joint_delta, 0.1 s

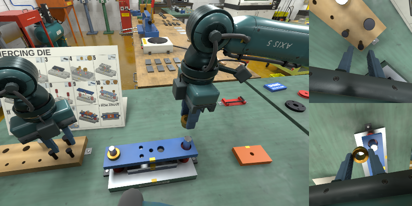R joints 104 42 -83 122 -74 98 -9, 351 -133 164, 2 -1 -100, -100 -1 -2, 34. L joints 93 56 -86 124 -85 94 -82, 370 206 92, 1 1 -100, 49 -87 0, 31. Torso joints 340. Base. Head -8 40. Camera 113 -12 427, 76 -11 -64, -14 -99 0

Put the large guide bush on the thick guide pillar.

R515506497552524485546466 L501499501499501501500499 T499 B500500500 E501500
